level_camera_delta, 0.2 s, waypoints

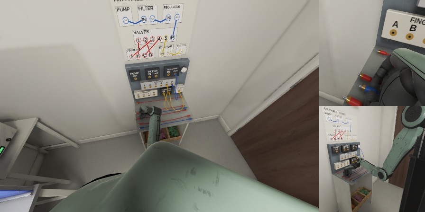R -169 826 539, -44 89 -8, -20 -1 98, 0, tips 23 42 129, 24 68 131, 8 52 90, -14 48 80. Base. Head -65 52. Camera 1625, 0 79 62, 100 0 0

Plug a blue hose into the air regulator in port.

R500505498499500500501t501512494i503488493m500499496r500500496 E501500
